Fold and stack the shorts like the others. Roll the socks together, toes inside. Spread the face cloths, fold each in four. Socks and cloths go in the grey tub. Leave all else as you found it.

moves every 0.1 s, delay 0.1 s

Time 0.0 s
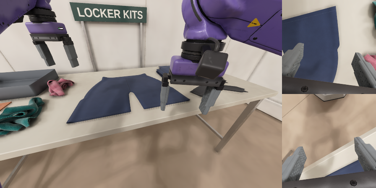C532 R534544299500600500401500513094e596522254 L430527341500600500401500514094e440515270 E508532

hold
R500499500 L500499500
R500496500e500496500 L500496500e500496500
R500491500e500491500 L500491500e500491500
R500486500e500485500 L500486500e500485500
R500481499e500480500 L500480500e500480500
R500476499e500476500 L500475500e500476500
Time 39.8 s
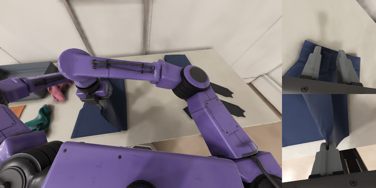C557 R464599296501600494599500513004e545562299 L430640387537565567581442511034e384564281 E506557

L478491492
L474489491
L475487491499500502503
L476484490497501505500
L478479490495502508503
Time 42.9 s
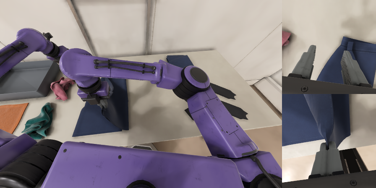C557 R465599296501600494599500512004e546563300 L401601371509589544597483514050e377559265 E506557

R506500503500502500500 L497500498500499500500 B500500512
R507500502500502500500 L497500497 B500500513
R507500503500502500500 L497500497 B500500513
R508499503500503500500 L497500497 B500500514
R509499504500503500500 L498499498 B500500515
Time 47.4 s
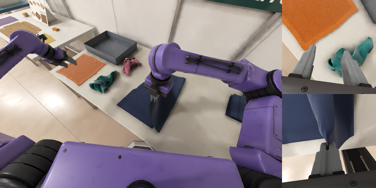C557 R522599304497600496584500446004e605560292 L397602368508589544597482518050e375563261 E506557

R516500496500505500500 L502500502 B500500520
R516500496500505500500 L503500502 B500500519
R515499495500505500500 L503500502 B500500518
R514499495500505499500e513502491 L503500501 B500500518
R514499496500505499500 L502500501 B500500517
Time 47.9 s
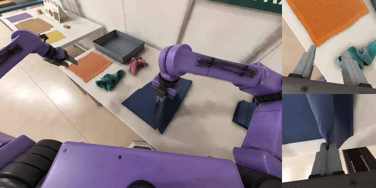C557 R530599302496600496580500440004e612559287 L398602369508589544597482517050e376562263 E506557

R513500496500505499500 L502500501500501500500 B500500516
R512500496500504500500 L502500502 B500500515
R512500495500504500500 L503499502 B500500514
R511500495500504500500 L503499502 B500500513
R511500495500504500500 L503499502 B500500512
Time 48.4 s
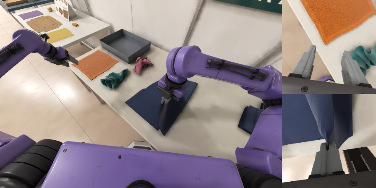C557 R534599301497600496576500435004e616560284 L399602370509589544597482516050e376561263 E506557

R510500496 L503500502 B500500512
R509500497500503500500 L503500502500501500500 B500500511
R508499497499503500500 L503500502 B500500509
R507499497500503500500 L503500502 B500500508
R507499497500503500500 L504500502 B500500507
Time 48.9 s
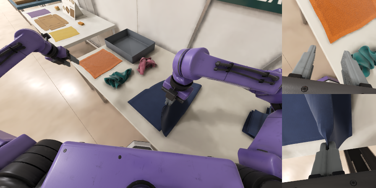C557 R538599299496600496573500431004e620560280 L400602371509589544597482515050e377560265 E506557

R506500497 L504500502 B500500506
R506500497500502500500 L504500502500501500500 B500500505
R505500498 L504500502 B500500504
R504500498 L504499502
R503500498500501500500 L504499502 B500500501
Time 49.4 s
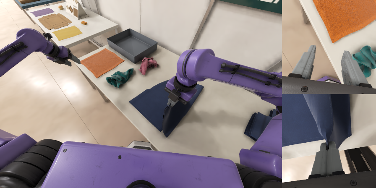C557 R540599298496600496571500429004e622560278 L401602372510589544597482514050e378559266 E506557

L504499502500501500500
R502499499500501500500 L503500502
hold
L502500501
R501500499
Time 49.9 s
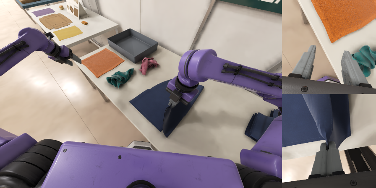C557 R541599298496600496570500429004e623560277 L402602372510589544598482514050e378558267 E506557

hold
L500500500
R500500500
hold
hold
E495499
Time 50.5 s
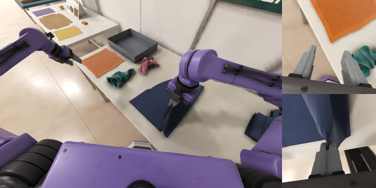C557 R541599298496600496570500429004e623560277 L403602372510589544598482514050e378558267 E506557

E475499
E446500
E421500
E415500
E433500
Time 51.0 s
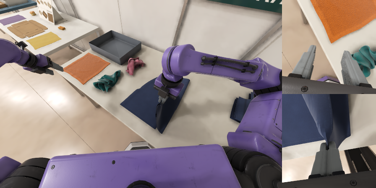C557 R523599305497600495586500449004e607560305 L370602341499589545591482538050e373558233 E491557

hold
hold
hold
hold
hold
hold
